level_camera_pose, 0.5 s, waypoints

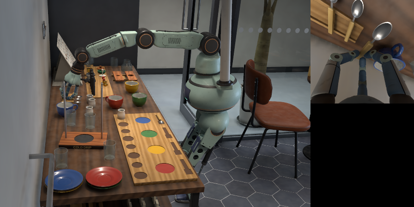R -452 759 1942, -35 93 -6, 17 0 -99, 10, tips 0 -16 146, 10 7 145, -9 6 144. Base. Camera 834, 2 37 93, 100 -5 0
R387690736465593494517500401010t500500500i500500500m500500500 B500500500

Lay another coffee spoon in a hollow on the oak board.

R387681736465593494517500401000t500511495i500494499m500493499
